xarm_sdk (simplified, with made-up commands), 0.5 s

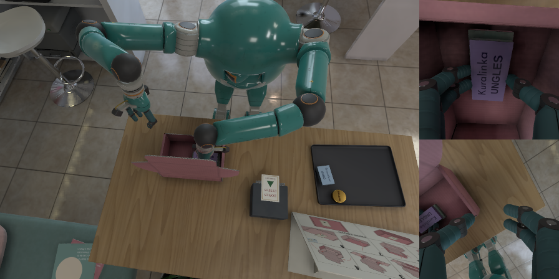R 440 -327 194, 16 -10 -98, -50 -86 1, 40, tips 0 -29 145, 12 28 147, -12 28 146. L 504 -123 33, 0 -10 -99, 100 3 0, 46, tips 0 32 145, 12 -31 146, -12 -31 147. Base. Camera 754 -22 891, -36 -10 -93, -12 99 -5
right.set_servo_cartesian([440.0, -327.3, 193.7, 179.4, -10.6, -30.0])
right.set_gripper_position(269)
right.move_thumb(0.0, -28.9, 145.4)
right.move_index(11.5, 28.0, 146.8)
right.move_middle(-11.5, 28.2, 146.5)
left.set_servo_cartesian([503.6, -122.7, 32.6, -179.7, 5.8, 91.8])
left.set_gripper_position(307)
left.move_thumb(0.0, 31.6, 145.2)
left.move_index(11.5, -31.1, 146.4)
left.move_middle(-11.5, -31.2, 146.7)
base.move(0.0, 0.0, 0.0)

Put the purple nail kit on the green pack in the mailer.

right.set_servo_cartesian([440.0, -327.2, 193.6, 179.4, -10.6, -30.0])
right.set_gripper_position(271)
right.move_thumb(0.0, -28.5, 145.3)
right.move_index(11.5, 28.2, 146.9)
right.move_middle(-11.5, 28.9, 146.9)
left.set_servo_cartesian([503.8, -122.5, 32.7, -179.7, 5.8, 91.8])
left.set_gripper_position(368)
left.move_thumb(0.0, 36.6, 145.6)
left.move_index(11.5, -36.5, 146.5)
left.move_middle(-11.5, -36.6, 146.8)
